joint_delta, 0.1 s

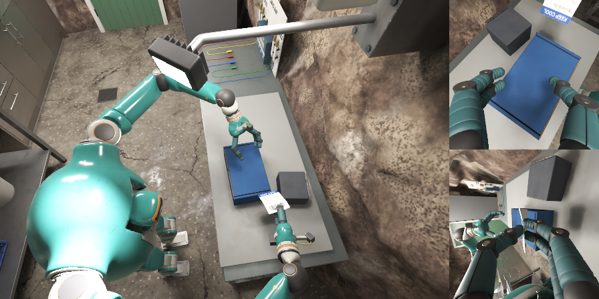R joints 86 57 -77 75 -30 47 -79, 585 -69 208, 16 86 -49, 7 -50 -86, 0, tips 0 -8 145, 12 5 146, -12 5 145. L joints 68 71 -51 99 -80 60 -107, 538 196 178, 34 -52 -79, -84 -54 0, 73, tips 0 51 146, 12 -40 147, -12 -39 147. Torso joints 488. Base. Camera 396 -277 1005, 4 51 -86, 99 -14 -3

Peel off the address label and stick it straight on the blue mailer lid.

R550479451578478392581501t500510495i500492497m500493496 L458542545486609546323482t500490500i500512500m500512500
